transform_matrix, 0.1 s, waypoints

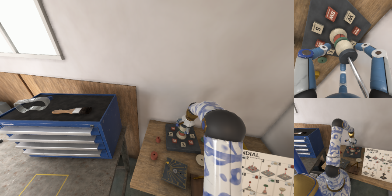R 634 19 162, 33 4 -94, 94 12 33, 70, tips 0 -43 147, 38 22 147, -37 22 147. Base. Camera 27 171 771, 82 19 -53, 23 -97 0
matrix: -0.125 0.936 0.328 0.634 0.992 0.120 0.037 0.019 -0.005 0.330 -0.944 0.162; gripper: 0.070; thumb: 0.000 -0.043 0.147; index: 0.038 0.022 0.147; middle: -0.037 0.022 0.147
base: 0.000 0.000 0.000

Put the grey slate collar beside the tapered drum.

matrix: -0.128 0.938 0.323 0.634 0.992 0.124 0.032 0.018 -0.010 0.324 -0.946 0.162; gripper: 0.054; thumb: 0.000 -0.033 0.147; index: 0.029 0.017 0.147; middle: -0.028 0.017 0.147
